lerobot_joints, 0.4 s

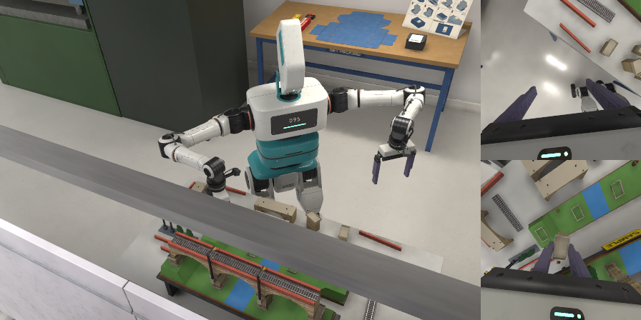R joints 100 70 -87 102 -84 103 -68, 428 -388 215, 0 -1 -100, 99 17 -1, 37. L joints 107 64 -94 108 101 -99 44, 420 320 222, 0 0 -100, 0 -100 0, 128. Torso joints 360. Base. Camera 1553 -479 1444, -75 12 -64, 23 97 -8
{"right_j1.pos": 100.4, "right_j2.pos": 70.3, "right_j3.pos": -86.6, "right_j4.pos": 101.8, "right_j5.pos": -83.9, "right_j6.pos": 102.6, "right_j7.pos": -67.6, "right_grip.pos": 29, "left_j1.pos": 107.5, "left_j2.pos": 64.5, "left_j3.pos": -93.6, "left_j4.pos": 108.2, "left_j5.pos": 101.0, "left_j6.pos": -99.2, "left_j7.pos": 44.4, "left_grip.pos": 100, "t1.pos": 360.3, "forward.pos": 0.0, "left.pos": 0.0, "turn_left.pos": 0.0}

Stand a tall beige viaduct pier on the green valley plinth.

{"right_j1.pos": 95.5, "right_j2.pos": 59.1, "right_j3.pos": -87.0, "right_j4.pos": 101.0, "right_j5.pos": -85.6, "right_j6.pos": 97.3, "right_j7.pos": -85.4, "right_grip.pos": 24, "left_j1.pos": 107.4, "left_j2.pos": 64.5, "left_j3.pos": -93.6, "left_j4.pos": 108.2, "left_j5.pos": 101.0, "left_j6.pos": -99.1, "left_j7.pos": 44.3, "left_grip.pos": 100, "t1.pos": 360.4, "forward.pos": 0.0, "left.pos": 0.0, "turn_left.pos": 0.0}
